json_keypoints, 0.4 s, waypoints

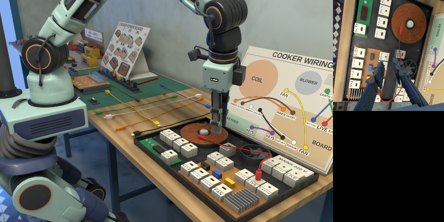R 322 -445 940, 19 17 -97, 88 41 25, 25. Base. Camera -195 -942 1257, 53 76 -38, 82 -58 0
{"arm": {"points": [299.0, -465.7, 1056.1, 302.5, -454.7, 934.6, 341.9, -436.2, 945.7]}, "base": [0.0, 0.0, 0.000]}

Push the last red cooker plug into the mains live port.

{"arm": {"points": [400.9, -455.2, 1043.3, 373.3, -402.3, 936.8, 417.1, -393.2, 939.4]}, "base": [-0.1, 0.2, 0.000]}
